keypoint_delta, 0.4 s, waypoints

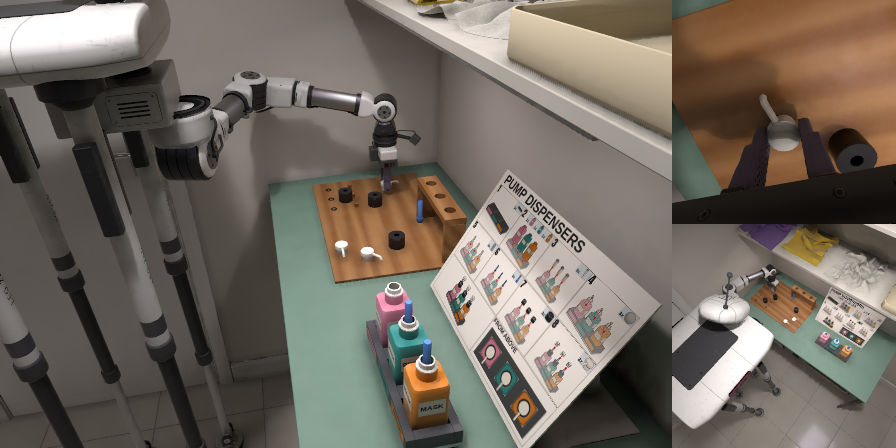R 103 661 1319, 0 100 0, 12 0 -99, 30. Base. Camera 703, -3 52 86, 100 6 0

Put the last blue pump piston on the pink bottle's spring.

R501507500500500489498500509 B500500500
